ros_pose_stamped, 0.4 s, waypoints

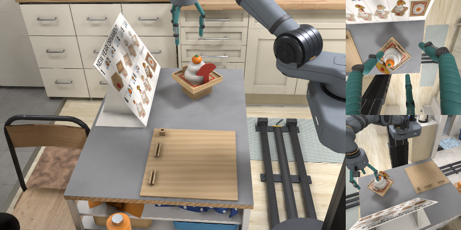R 564 -391 222, 1 -1 -100, 64 -77 1, 112. Camera 437 951 892, 11 -78 -62, -99 -10 -5
pose: {position: {x: 0.5635, y: -0.3906, z: 0.2219}, orientation: {x: 0.940, y: 0.341, z: 0.002, w: 0.003}}
gripper: {position: 0.1124}

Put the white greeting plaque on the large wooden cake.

pose: {position: {x: 0.5635, y: -0.3906, z: 0.2439}, orientation: {x: 0.939, y: 0.344, z: 0.001, w: 0.001}}
